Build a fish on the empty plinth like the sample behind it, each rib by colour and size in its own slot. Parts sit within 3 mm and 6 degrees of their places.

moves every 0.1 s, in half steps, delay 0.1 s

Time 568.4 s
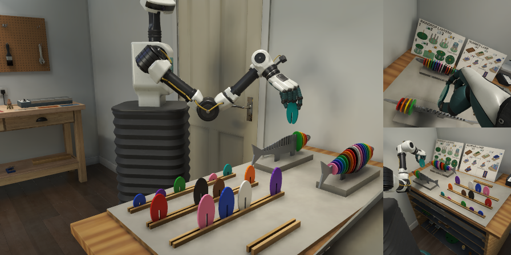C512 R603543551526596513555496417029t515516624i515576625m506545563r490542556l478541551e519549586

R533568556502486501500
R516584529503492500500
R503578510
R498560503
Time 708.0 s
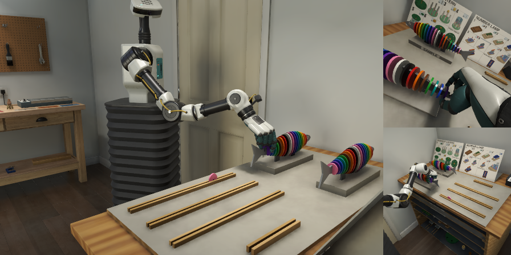C512 R572582530518598513561499421020t515523624i515571625m507545563r490543556l478542550e481554584

hold
Rt501505499i501495499
R499494502t501500500i500499500
Rt500498500i500502500
R499490502t500496500i500504500
R498476504
R496456503t500497500m500500501r500499501l500500501
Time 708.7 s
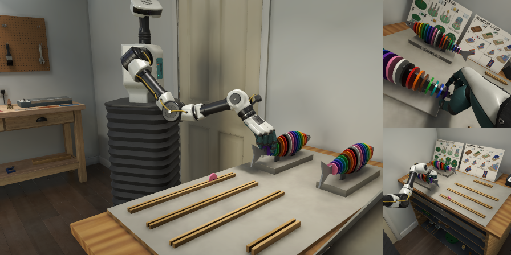C512 R573581530518598513561499421024t515520624i515574625m507545563r490543556l478542550e482554584

R492430498499506497500t500498500i500502500m500499505r500498504l501497503
R481416492498514499500m500500506r500499503l501498505
R463418485500528500500m500500506r500498506l500499503
R447440476500542500500t501501500m499500507r500499507l500500506
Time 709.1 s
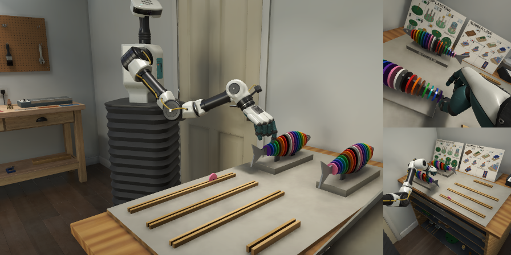C512 R570567528520597511556498417027t514518624i515576625m507544568r490542559l479539554e483552582

R435470470500552500500t501505500i501495500m499499504
R429492467500556500500t501500500i500501500m500500504
R429512467499558502500t500504500i500496500m500500501
R430524465499558502500t500498500i500501500m500500501
